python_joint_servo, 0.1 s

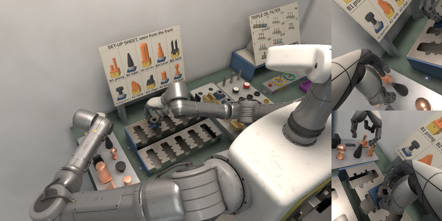R joints 43 14 -53 102 20 -83 42, 611 77 132, 0 0 -100, 87 50 0, 31, tips 15 26 134, 26 73 135, 7 72 135, -11 47 60. L joints 37 59 -48 103 56 -50 18, 673 304 110, 0 0 -100, -86 50 0, 51, tips 13 -17 134, 26 -85 135, 7 -85 136, -11 -43 71. Torso joints 868. Base. Camera -81 415 975, 61 -35 -71, -50 -86 0
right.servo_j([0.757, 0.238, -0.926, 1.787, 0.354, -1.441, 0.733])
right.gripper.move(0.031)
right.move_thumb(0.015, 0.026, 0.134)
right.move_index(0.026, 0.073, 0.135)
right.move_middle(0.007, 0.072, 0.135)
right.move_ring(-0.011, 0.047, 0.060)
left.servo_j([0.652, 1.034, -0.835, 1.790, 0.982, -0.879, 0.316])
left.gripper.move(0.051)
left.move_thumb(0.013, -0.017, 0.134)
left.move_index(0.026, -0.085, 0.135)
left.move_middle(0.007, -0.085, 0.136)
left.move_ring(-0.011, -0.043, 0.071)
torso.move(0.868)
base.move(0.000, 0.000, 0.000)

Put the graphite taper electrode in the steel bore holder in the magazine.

right.servo_j([0.743, 0.247, -0.948, 1.774, 0.340, -1.404, 0.743])
right.gripper.move(0.016)
right.move_thumb(0.015, 0.056, 0.124)
right.move_index(0.024, 0.057, 0.130)
right.move_middle(0.006, 0.058, 0.129)
left.servo_j([0.641, 1.027, -0.839, 1.773, 0.977, -0.860, 0.304])
left.move_thumb(0.014, -0.018, 0.134)
